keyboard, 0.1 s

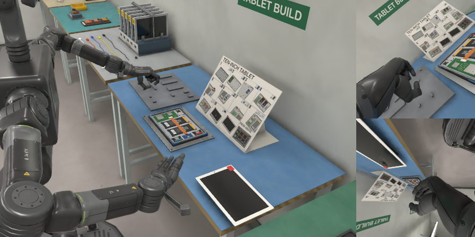R 11 684 810, 47 -24 85, -22 90 38, 26, tips 15 27 124, 21 67 125, 4 67 126, -12 68 122, -27 70 109. L -116 775 1478, 46 88 6, -87 47 -13, 7, tips 17 -31 106, 18 -63 108, 6 -43 74, -10 -40 66, -21 -39 59. Base. Camera 878, 0 55 84, 100 -1 0

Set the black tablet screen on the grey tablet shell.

R> d2 r1 w1 i2 e1 j3 x1
